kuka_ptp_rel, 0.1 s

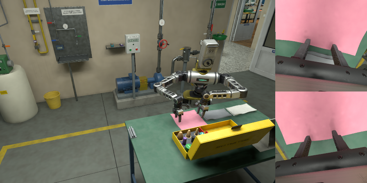R joints 78 46 -77 92 -92 93 -72, 475 -219 41, -5 10 -99, 90 45 0, 59. L joints 93 16 -97 104 -92 78 25, 381 -19 41, 5 -9 -99, -90 -44 0, 59. Torso joints 367. Base. Camera 1784 -320 1037, -85 -17 -49, -19 98 -2

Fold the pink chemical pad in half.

R: PTP_REL {A1 -0.42, A2 -0.13, A3 -0.18, A4 -0.35, A5 -0.33, A6 -0.48, A7 -0.27}
L: PTP_REL {A1 -0.45, A2 -0.07, A3 -0.36, A4 -0.17, A5 -0.52, A6 -0.37, A7 -0.03}
